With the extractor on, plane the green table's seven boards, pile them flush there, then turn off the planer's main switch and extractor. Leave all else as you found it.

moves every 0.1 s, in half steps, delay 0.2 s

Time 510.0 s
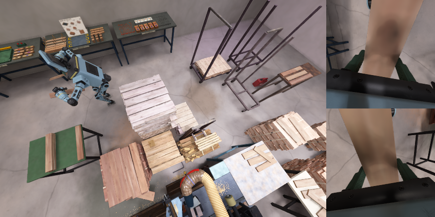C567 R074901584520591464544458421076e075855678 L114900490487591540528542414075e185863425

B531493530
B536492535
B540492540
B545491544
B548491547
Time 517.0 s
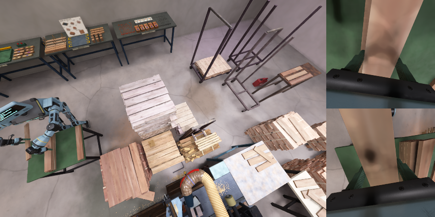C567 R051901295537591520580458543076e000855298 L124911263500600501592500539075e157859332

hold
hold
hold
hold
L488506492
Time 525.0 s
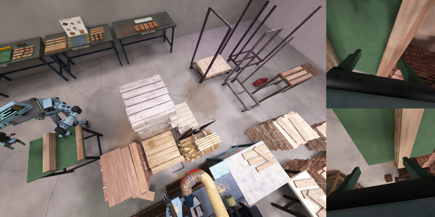C567 R072859273520586453592499539110e000826289 L191906301505594466593509536095e208865393

R458460510487500496500e462506514 L547516467493498487500
R476480505494500497500 L525508482
R492494500499500499500 L510502493
hold
hold
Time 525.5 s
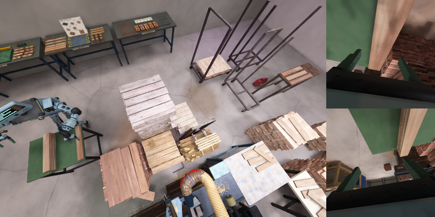C567 R060848276524579443592500539110e000827293 L204910293515591461593501538095e207866390

hold
hold
hold
hold
L499514501510500504500
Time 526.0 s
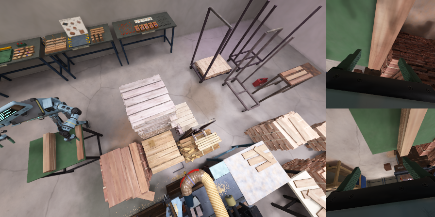C567 R060848276524579443592500539110e000827293 L204910293515591461593501538095e207866390

L497528506521502506500
L497540506529502510500
L499546507534500513500
L497548509536500514500
L497546509534502513500
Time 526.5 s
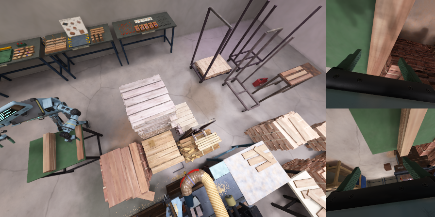C567 R060848276524579443592500539110e000827293 L204917294510597476593500537095e205868382

L499544507526502511500
L499542504516500507500
L499542501507500501500
L500540500
L501524499
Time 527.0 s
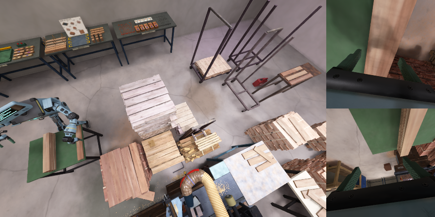C567 R060848276524579443592500539110e000827293 L204929296500600500593500536095e200871373

L500508500500500500500
hold
L500500500500500500460
L500500500500500500460
L500500500500500500460
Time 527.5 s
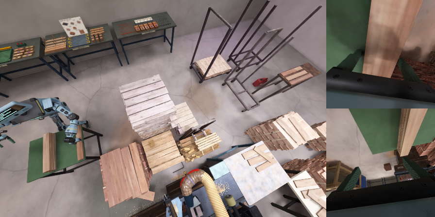C567 R060848276524579443592500539110e000827293 L204933295500600500593500536095e200873372

L500500500500500500460
L500496500500500500490
L500470500500500500490
L500438500500500500490
L500408500
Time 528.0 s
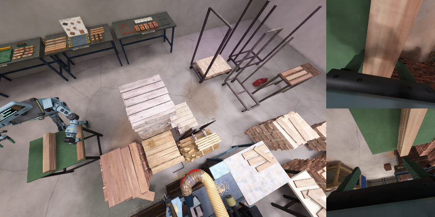C567 R060848276524579443592500539110e000827293 L204933296500600500593500536075e200872372

L500392500
L500386500
L497388503500498500500e500448494
L493404513500490500500e503456506
L489420526500480500500e508468518
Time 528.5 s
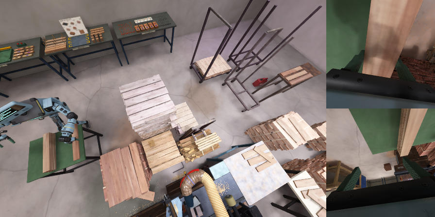C567 R060848276524579443592500539110e000827293 L204907296500600500593500536075e201860372

L484454537500470500500e514484529
L483482544500464500500e518496542
L482498546500464500500
L480496547500464500500
L480496547501464501500
